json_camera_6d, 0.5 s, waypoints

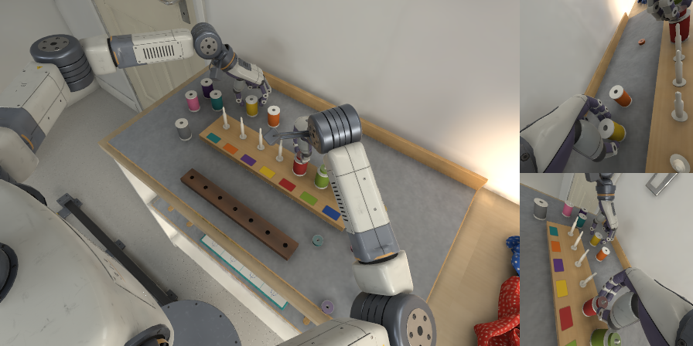R 102 -48 716, 2 56 83, -11 -82 56, 17, tips 15 30 124, 24 62 125, 6 61 125, -10 43 56, -22 41 51. L -25 -215 897, 2 57 82, -99 10 -5, 43, tips 16 -18 125, 23 -75 125, 6 -76 125, -10 -40 66, -21 -39 60. Camera 672, -2 -57 -82
{"right": {"position": [0.102, -0.048, 0.716], "rotation": [-0.994, 0.101, -0.039, -0.106, -0.821, 0.562], "gripper": 0.017, "thumb": [0.015, 0.030, 0.124], "index": [0.024, 0.062, 0.125], "middle": [0.006, 0.061, 0.125], "ring": [-0.010, 0.043, 0.056], "little": [-0.022, 0.041, 0.051]}, "left": {"position": [-0.025, -0.215, 0.897], "rotation": [0.109, 0.817, -0.566, -0.994, 0.099, -0.048], "gripper": 0.043, "thumb": [0.016, -0.018, 0.125], "index": [0.023, -0.075, 0.125], "middle": [0.006, -0.076, 0.125], "ring": [-0.010, -0.040, 0.066], "little": [-0.021, -0.039, 0.060]}}

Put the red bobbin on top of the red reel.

{"right": {"position": [0.102, -0.048, 0.716], "rotation": [-0.994, 0.101, -0.039, -0.106, -0.821, 0.562], "gripper": 0.016, "thumb": [0.015, 0.029, 0.124], "index": [0.024, 0.063, 0.125], "middle": [0.006, 0.063, 0.125], "ring": [-0.010, 0.043, 0.056], "little": [-0.021, 0.041, 0.052]}, "left": {"position": [-0.025, -0.215, 0.897], "rotation": [0.110, 0.819, -0.563, -0.994, 0.101, -0.049], "gripper": 0.032, "thumb": [0.015, -0.024, 0.125], "index": [0.023, -0.071, 0.125], "middle": [0.006, -0.070, 0.125], "ring": [-0.010, -0.040, 0.066], "little": [-0.021, -0.039, 0.059]}}
